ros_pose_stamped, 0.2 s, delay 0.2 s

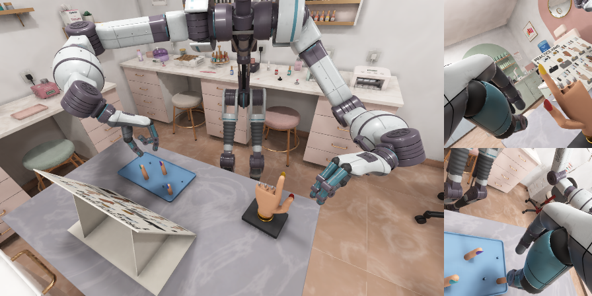R 580 -325 189, 18 16 -97, -57 82 3, 18, tips 21 31 154, 23 85 155, 9 54 93. L 748 240 194, 36 -57 -74, -40 63 -67, 10, tips 22 -43 153, 30 -73 155, 6 -73 155. Base. Camera 1125 47 646, -77 -13 -62, -13 99 -6
right_pose: {position: {x: 0.5803, y: -0.3246, z: 0.1887}, orientation: {x: -0.293, y: 0.948, z: 0.050, w: 0.109}}
right_gripper: {position: 0.0176}
right_thumb: {thumb_x: 0.0210, thumb_y: 0.0313, thumb_z: 0.1536}
right_index: {index_x: 0.0227, index_y: 0.0847, index_z: 0.1546}
right_middle: {middle_x: 0.0089, middle_y: 0.0539, middle_z: 0.0925}
left_pose: {position: {x: 0.7479, y: 0.2402, z: 0.1936}, orientation: {x: -0.259, y: 0.897, z: -0.344, w: 0.099}}
left_gripper: {position: 0.0097}
left_thumb: {thumb_x: 0.0218, thumb_y: -0.0430, thumb_z: 0.1535}
left_index: {index_x: 0.0296, index_y: -0.0730, index_z: 0.1549}
left_middle: {middle_x: 0.0060, middle_y: -0.0733, middle_z: 0.1547}
base: {forward: 0.0000, left: 0.0000, turn_left: 0.000}

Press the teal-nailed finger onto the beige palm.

right_pose: {position: {x: 0.5639, y: -0.3789, z: 0.1710}, orientation: {x: -0.435, y: 0.898, z: 0.029, w: 0.050}}
right_gripper: {position: 0.0179}
right_thumb: {thumb_x: 0.0212, thumb_y: 0.0314, thumb_z: 0.1536}
right_index: {index_x: 0.0227, index_y: 0.0844, index_z: 0.1546}
right_middle: {middle_x: 0.0089, middle_y: 0.0537, middle_z: 0.0927}
left_pose: {position: {x: 0.7480, y: 0.2404, z: 0.1938}, orientation: {x: -0.259, y: 0.897, z: -0.344, w: 0.099}}
left_gripper: {position: 0.0100}
left_thumb: {thumb_x: 0.0216, thumb_y: -0.0431, thumb_z: 0.1535}
left_index: {index_x: 0.0296, index_y: -0.0727, index_z: 0.1549}
left_middle: {middle_x: 0.0060, middle_y: -0.0736, middle_z: 0.1548}
base: {forward: -0.0001, left: 0.0001, turn_left: 0.000}
